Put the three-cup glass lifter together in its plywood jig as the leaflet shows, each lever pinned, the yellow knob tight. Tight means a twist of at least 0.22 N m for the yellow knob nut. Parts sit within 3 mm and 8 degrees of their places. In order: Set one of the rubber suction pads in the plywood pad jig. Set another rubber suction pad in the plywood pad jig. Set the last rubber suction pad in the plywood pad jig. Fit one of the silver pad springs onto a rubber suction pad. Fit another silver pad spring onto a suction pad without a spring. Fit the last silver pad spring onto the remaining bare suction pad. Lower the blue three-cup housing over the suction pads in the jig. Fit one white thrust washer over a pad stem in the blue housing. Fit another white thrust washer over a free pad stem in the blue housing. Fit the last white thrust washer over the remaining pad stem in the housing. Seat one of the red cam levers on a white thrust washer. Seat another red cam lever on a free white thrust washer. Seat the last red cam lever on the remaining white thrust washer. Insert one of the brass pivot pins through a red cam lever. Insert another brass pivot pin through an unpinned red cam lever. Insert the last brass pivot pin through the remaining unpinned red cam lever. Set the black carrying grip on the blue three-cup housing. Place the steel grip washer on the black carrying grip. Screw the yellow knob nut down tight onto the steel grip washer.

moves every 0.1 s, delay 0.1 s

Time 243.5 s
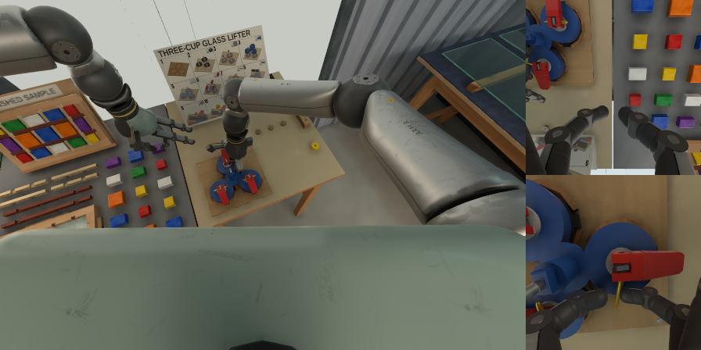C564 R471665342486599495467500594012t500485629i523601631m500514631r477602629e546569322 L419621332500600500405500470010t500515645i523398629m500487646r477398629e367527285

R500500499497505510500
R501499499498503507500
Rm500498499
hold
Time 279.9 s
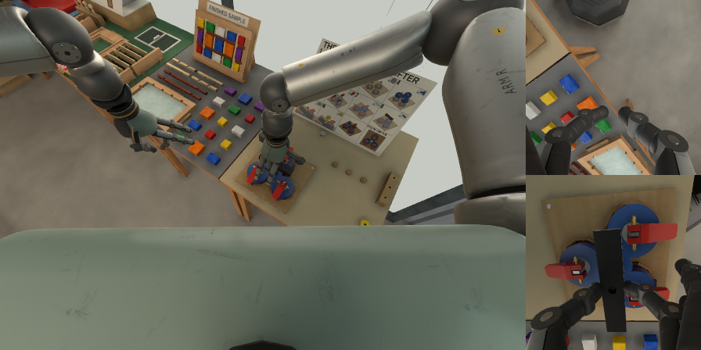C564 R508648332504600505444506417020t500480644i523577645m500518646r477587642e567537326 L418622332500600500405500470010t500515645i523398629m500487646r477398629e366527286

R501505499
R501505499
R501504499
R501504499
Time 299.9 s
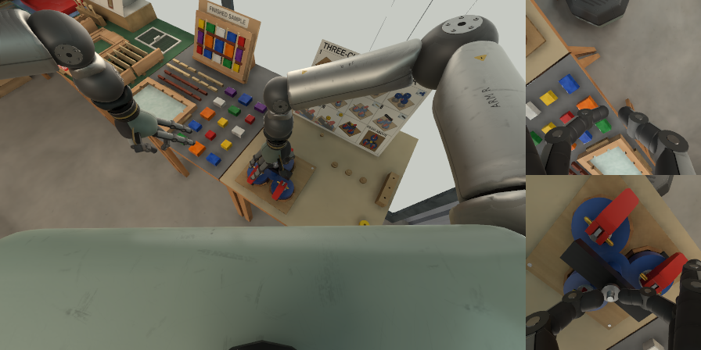C564 R508654332501600500404501473014t500481629i523587641m500513630r477583643e571548325 L418623332500600500405500470010t500515645i523398629m500487646r477398629e367528286

R501504499
R501502499
R501499499
hold
hold
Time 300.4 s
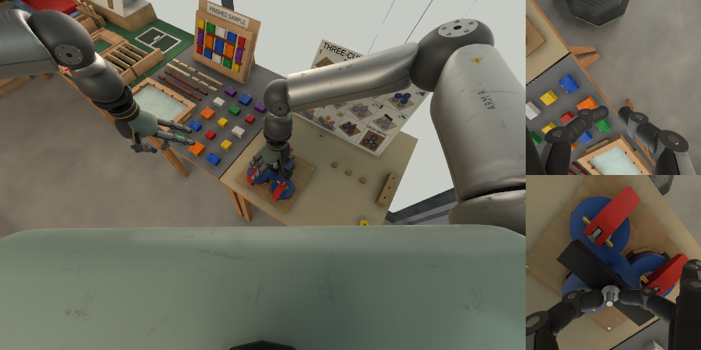C564 R507656332501600500404501473014t500481629i523587641m500513630r477583643e570549325 L418623332500600500405500470010t500515645i523398629m500487646r477398629e367528286

hold
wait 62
Rt500501500i500502499m500498499
Rt500499500i500501500m500501500
hold
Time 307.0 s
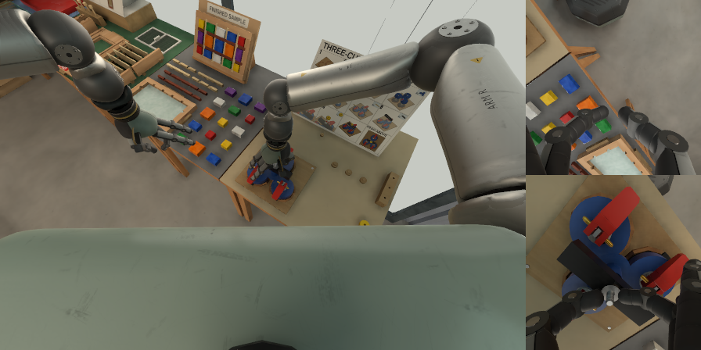C564 R508656332501600500404501473014t500481629i523587642m500513630r477583643e571548325 L418623332500600500405500470010t500515645i523398629m500487646r477398629e367528286

Rt500498500m500502500
Rt500497500i500506496m500505500r500507496
Rt500494500i500510493m500509500r500512492
Rm500509500r500515490
Rt500497500i500506495r500513491
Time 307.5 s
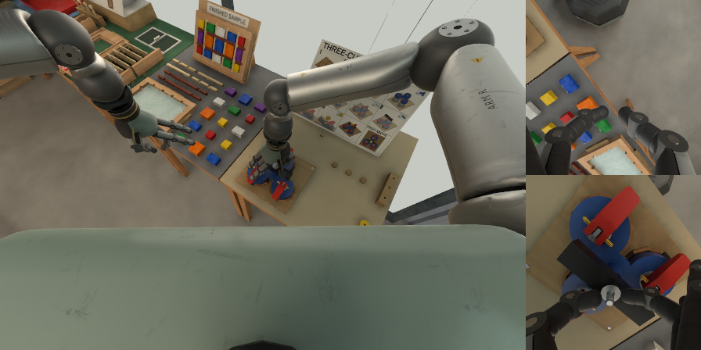C564 R508656332501600500404501473022t500478629i523592638m500517630r477588640e571548325 L418623332500600500405500470010t500515645i523398629m500487646r477398629e367528286

Ri500505496r500509494
Rr500505496
hold
R501498498i500504496r500501499
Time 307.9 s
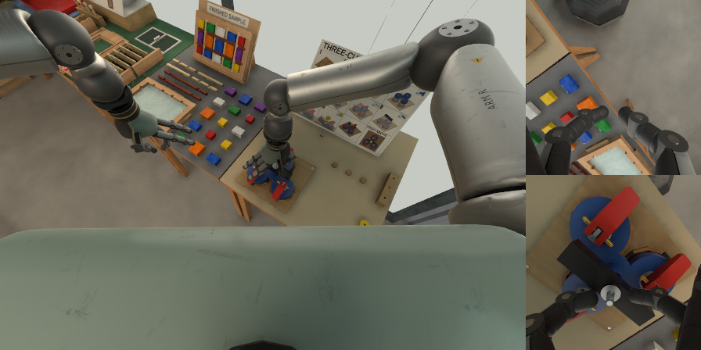C564 R508656332501600500404501473031t500475629i523598634m500523630r477602630e571548325 L418623332500600500405500470010t500515645i523398629m500487646r477398629e367528286

R502490498i500504497
R504480498500498500500r500503497
R516481494500491500500
R530488488500483500500
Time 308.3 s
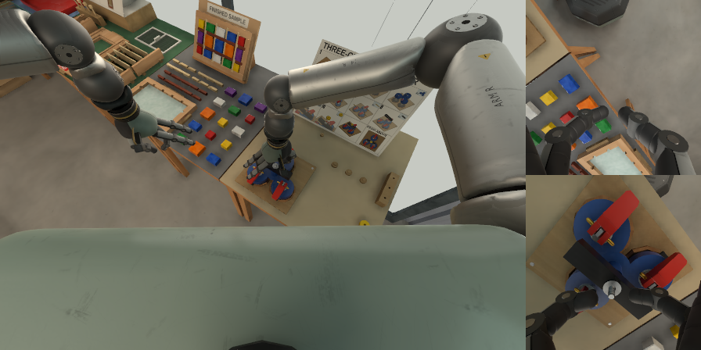C564 R508653332501600500404501473031t500475629i523600631m500524630r477601631e572546325 L418623332500600500405500470010t500515645i523398629m500487646r477398629e367528286

R539491486500477500500
R542492485500475500500
R545492484499474500500e539486484
R543493483499475500500e537485482
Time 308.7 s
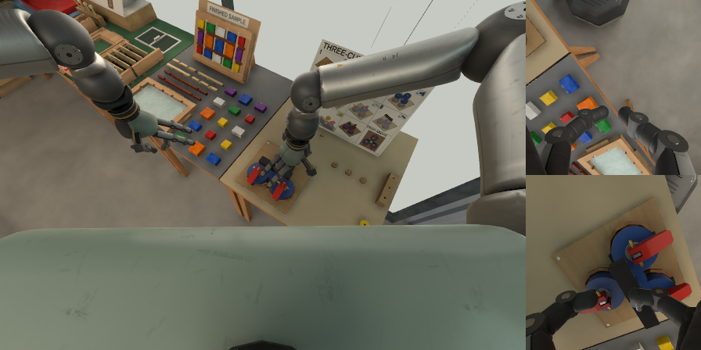C564 R523647327501600501417501444031t500475629i523602629m500524630r477601631e587541321 L419623332500600500405500470010t500515645i523398629m500487646r477398629e367528286

R540493484500476500500e536489480
R537494486500478500500e533495479
R528495490499483499500
R520497493499488499500
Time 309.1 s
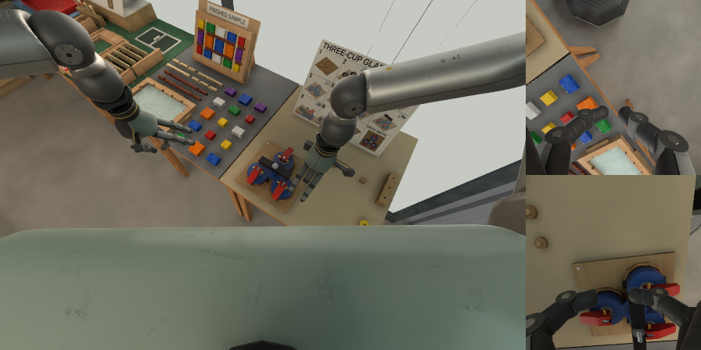C564 R538644321500600501439501421031t500475629i523602629m500524630r477601631e603536312 L418623332500600500405500470010t500515645i523398629m500487646r477398629e366528286

R510499496500494500500
hold
hold
hold
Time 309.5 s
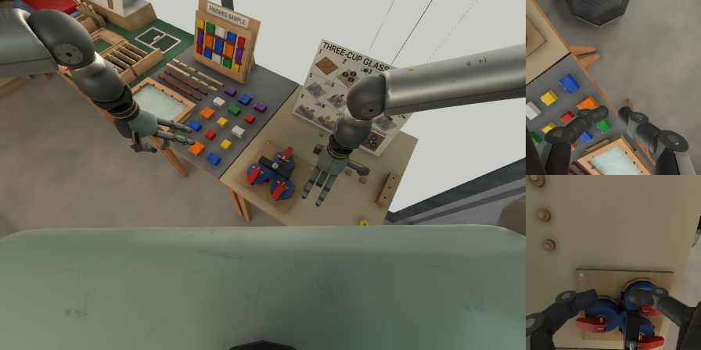C564 R545643319500600500452500412031t500475629i523602629m500524630r477601631e608535308 L418622332500600500405500470010t500515645i523398629m500487646r477398629e366528286

R500499499
Rt500496505m500505505
Rt500483513m500519514
Rt500467518m500537517
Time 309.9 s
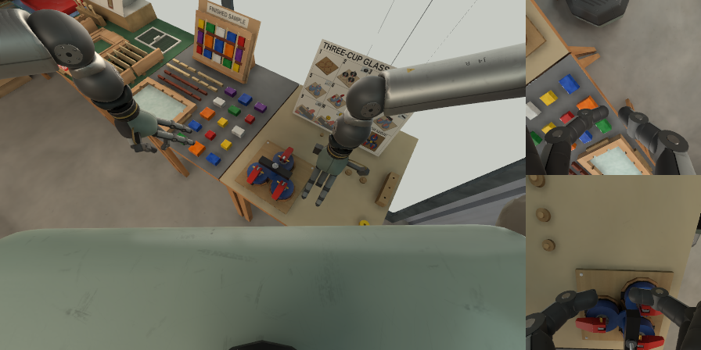C564 R545643319500600500452500412033t500474630i523602629m500525631r477601631e608535308 L418622332500600500405500470010t500515645i523398629m500487646r477398629e366528286

Rt500459512m500541510
Rt500466504m500527503
Rm500516499
Rt500490498m500507499
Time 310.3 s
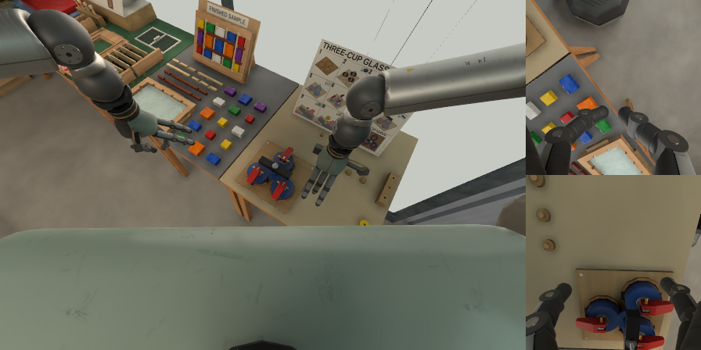C564 R545643319500600500452500412115t500434647i523602629m500567648r477601631e608535308 L418622332500600500405500470010t500515645i523398629m500487646r477398629e366528286

hold
Rt500500499m500499500r500502498
R501495498t500504500m500495500
R502492497500499500500t500508500m500492500
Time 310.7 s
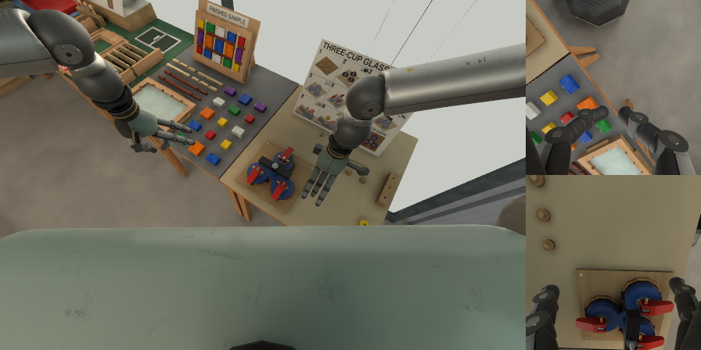C564 R545643319500600500452500412126t500426645i523602629m500574647r477600631e608535309 L418622332500600500405500470010t500515645i523398629m500487646r477398629e366528286

R511498490500491500500t500510500m500490500
R523507482500483500500t500510499m500490499
R531513475500477500500t500508499m500490499
R535515471500473500500t500506499m500490499e532518469
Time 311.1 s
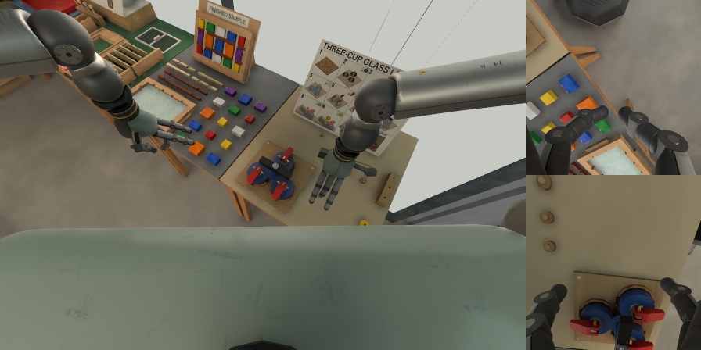C564 R550643315500600500464500407108t500436646i523602629m500562647r477600632e614535304 L418623332500600500405500470010t500515645i523398629m500487646r477398629e367528286

R536516470500472500500t500506500m500489500e534520463
R537517469500471499500t500506500m500489501e535523455
R537517469500471499500t500507500m500488501e532520451
R536517469500472500500t500508500m500488500e528518444
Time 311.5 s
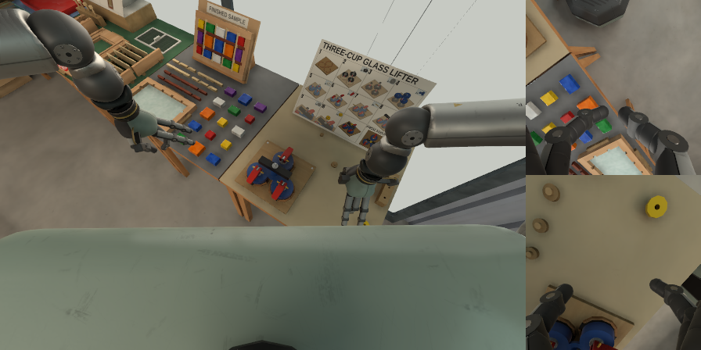C564 R565650302500600500505500400089t500443645i523602629m500549646r477600632e628544288 L418622332500600500405500470010t500515645i523398629m500487646r477398629e366528286

R535516470499472500500t500509500m500489500e526513443
R535516470500472499500t500509500m500489500e519508444
R529517475500476499500t500509500m500495500e513506454
R522518481500482500500t500509500m500496500
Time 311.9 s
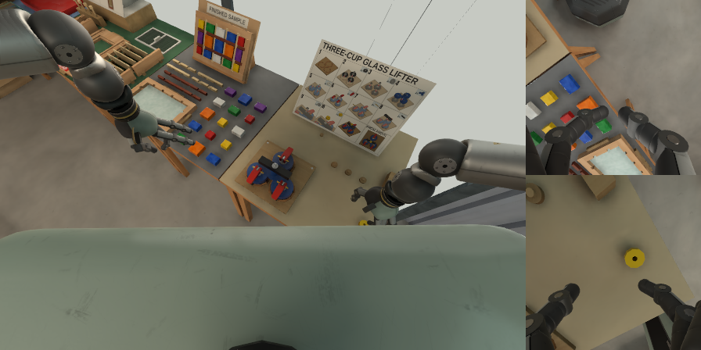C564 R579657291500600500541500409069t500450645i523602629m500537647r477600632e639550263 L418622332500600500405500470010t500515645i523398629m500487646r477398629e366528286

R513519489500490500500t500509500
R504517496500496500500t500509500m500498500
R500511499t500501499m500496499
Rt500504499i500496503m500491498r500501499
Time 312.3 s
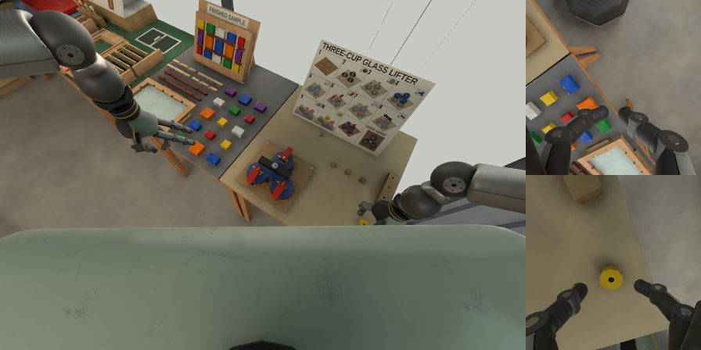C564 R587666284500600500560500420053t500461645i523602629m500532647r477600632e641551255 L418623332500600500405500470010t500515645i523398629m500487646r477398629e366528287

Rt500502500i500500499m500500499r500503497
Rt500501500i500501499m500502500
Rt500504500m500504501
hold
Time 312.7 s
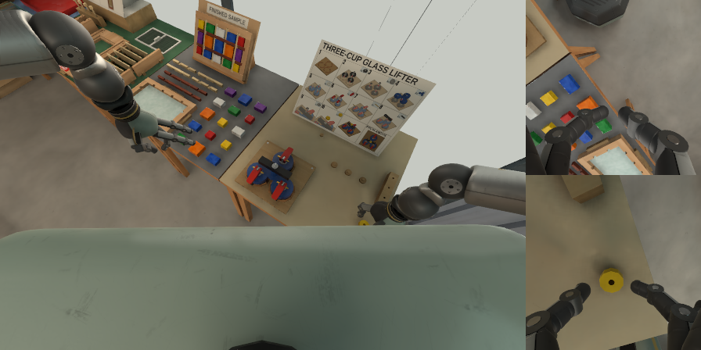C564 R587667284500600500561500420047t500464645i523601630m500528646r477599632e641552255 L418623332500600500405500470010t500515645i523398629m500487646r477398629e366528286

R499499500
R499499501
R499499500
hold
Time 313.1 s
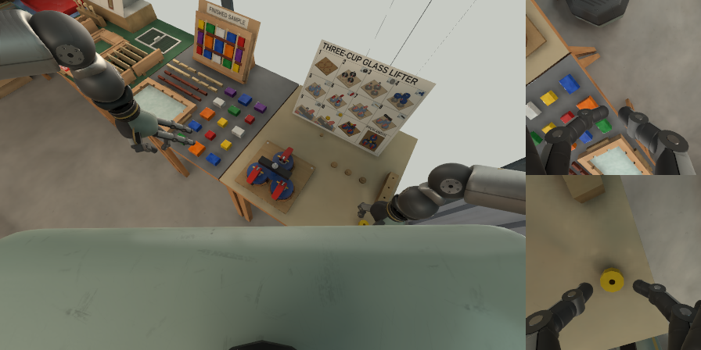C564 R587667284500600500561500420047t500467645i523603629m500531646r477599632e641552255 L418623332500600500405500470010t500515645i523398629m500487646r477398629e366528287

hold
R498506498500502500500
R497513497500503500500
R497515498500503500500
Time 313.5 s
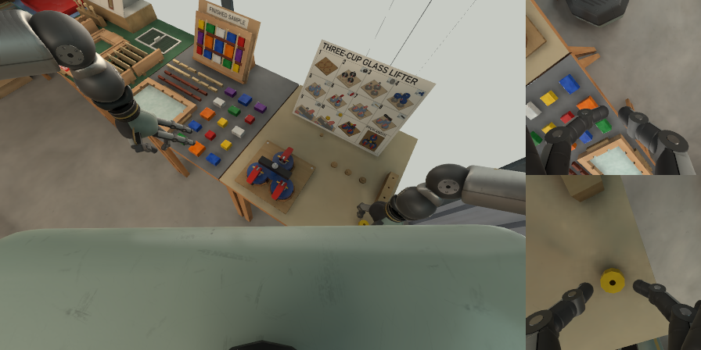C564 R586669284500600500559500419046t500467645i523603629m500531646r477599632e640552256 L418623332500600500405500470010t500515645i523398629m500487646r477398629e366528287

R499513499t500501500m500498500
R500507499t500505500m500495500
R500502498t500508500m500492500
Rt500510500m500495500
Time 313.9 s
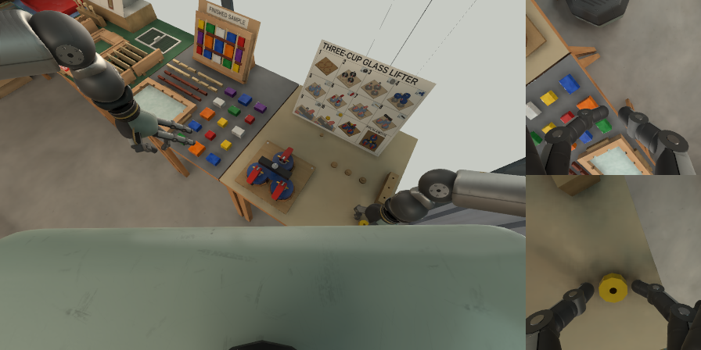C564 R586673284500600499557499418044t500468645i523603629m500529646r477599632e639554259 L418623332500600500405500470010t500515645i523398629m500487646r477398629e366528286

Rt500505500m500495500
Rt500505500m500496500
Rt500502499i500499501m500495499r500503497
Rt500506498i500496504m500490497r500501499
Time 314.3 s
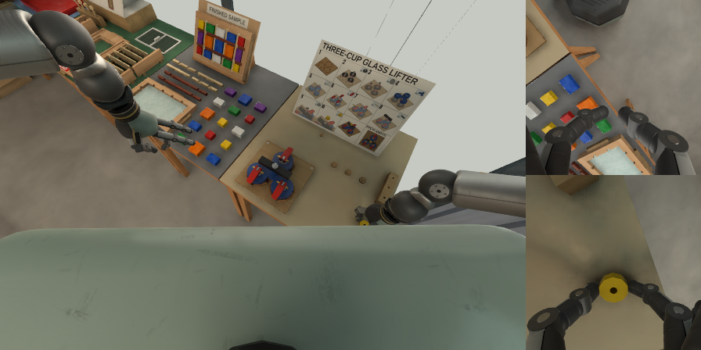C564 R586674284500600500557500418031t500475645i523603629m500523647r477599632e639554259 L418623332500600500405500470010t500515645i523398629m500487646r477398629e366528287

Rt500510497i500494505m500484495r500497502
Ri500494505m500485495r500495504
Rt500511497i500494505m500484495r500494504
Ri500494505r500496503
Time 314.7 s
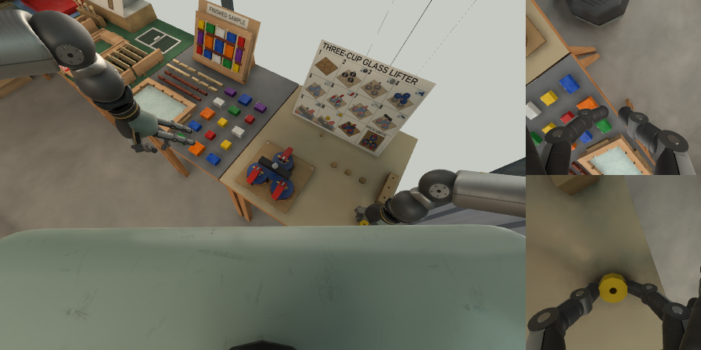C564 R586674284500600500557500418027t500476644i523597634m500521646r477593637e639554259 L418623332500600500405500470010t500515645i523398629m500487646r477398629e366528287

R499498499i500493505
R499493499
R497489501501498500500
R487487507500492500500i500496502r500499500
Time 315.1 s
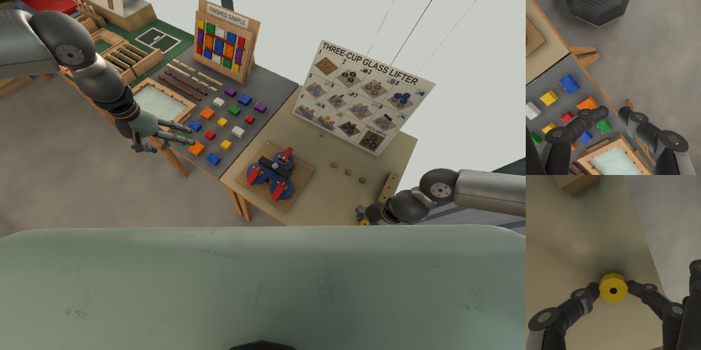C564 R586672284500600500558500418027t500477644i523589639m500522646r477590640e640554259 L418623332500600500405500470010t500515645i523398629m500487646r477398629e366528286

R476486513500486500500i500495503
R465485521500480500500
R458483525500475499500i500495503r500496502
R454482526500474499500r500494503
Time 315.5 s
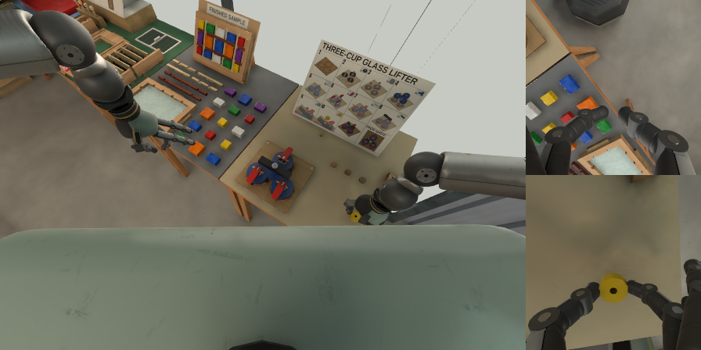C564 R574666291500600500576500435027t500477644i523585642m500522646r477588640e636555269 L418623332500600500405500470010t500515645i523398629m500487646r477398629e366528287

R455481525500474500500
R455481525500473500500i500499500r500495503
R455481525500473500500r500495502
R455481526500474500500e457491546
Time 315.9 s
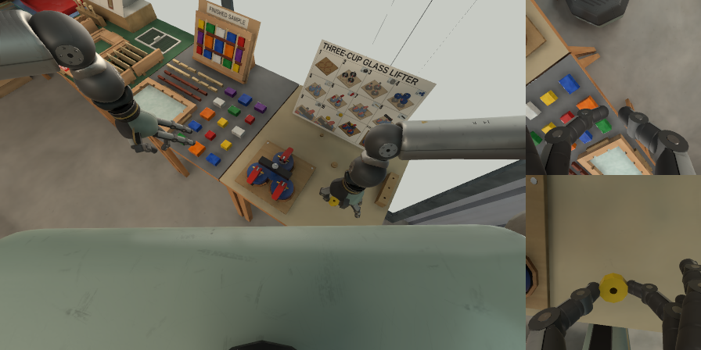C564 R554658303500600500595500470027t500477644i523582644m500522646r477582644e623556293 L418623332500600500405500470010t500515645i523398629m500487646r477398629e366528286

R455482526500474500500i500498501e453480544
R455482526500474500500e452475539
R456481525500474500500
R456481524500473500500
